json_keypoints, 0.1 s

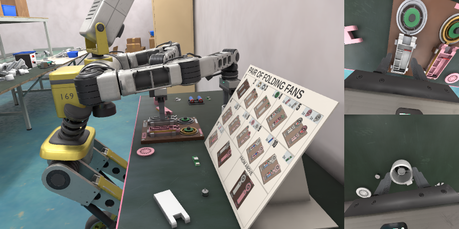R 548 31 803, 0 1 -100, -9 100 1, 57. L 262 0 804, 0 0 -100, -4 -100 0, 52. Base. Camera 221 -1014 1155, 8 94 -33, 99 -10 -5
{"right": {"points": [548.0, 30.1, 923.3, 551.6, -7.5, 803.1, 544.9, 69.1, 803.6]}, "left": {"points": [262.1, -0.2, 923.7, 260.4, -36.2, 803.7, 263.3, 35.8, 803.7]}, "base": [0.0, 0.0, 0.000]}

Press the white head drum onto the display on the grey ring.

{"right": {"points": [536.9, 28.0, 953.3, 545.5, -5.4, 833.1, 528.6, 62.8, 833.5]}, "left": {"points": [266.0, 17.7, 938.7, 260.5, -17.9, 818.7, 271.0, 53.4, 818.7]}, "base": [-0.1, 0.0, 0.000]}
